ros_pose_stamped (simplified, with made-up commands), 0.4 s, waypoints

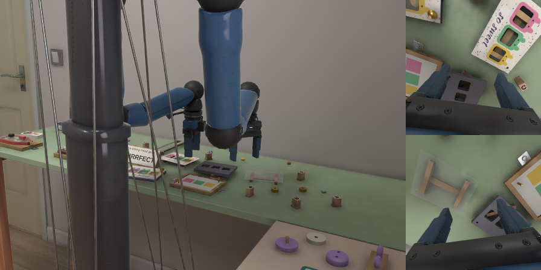R 450 -51 87, 0 0 -100, -94 35 0, 84. L 394 147 74, 0 0 -100, 90 43 0, 84. Base. Camera -683 -836 516, 73 63 -25, 66 -75 3
right_pose: {position: {x: 0.4497, y: -0.0513, z: 0.0867}, orientation: {x: -0.568, y: 0.823, z: 0.001, w: 0.002}}
right_gripper: {position: 0.0840}
left_pose: {position: {x: 0.3942, y: 0.1470, z: 0.0740}, orientation: {x: 0.533, y: 0.846, z: 0.002, w: 0.001}}
left_gripper: {position: 0.0840}
base: {forward: 0.0000, left: 0.0000, turn_left: 0.000}

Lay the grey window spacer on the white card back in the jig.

right_pose: {position: {x: 0.4487, y: -0.0434, z: 0.0790}, orientation: {x: -0.684, y: 0.730, z: 0.001, w: 0.001}}
left_pose: {position: {x: 0.3924, y: 0.1299, z: 0.0700}, orientation: {x: 0.579, y: 0.815, z: 0.002, w: 0.000}}
base: {forward: -0.0002, left: -0.0001, turn_left: 0.000}
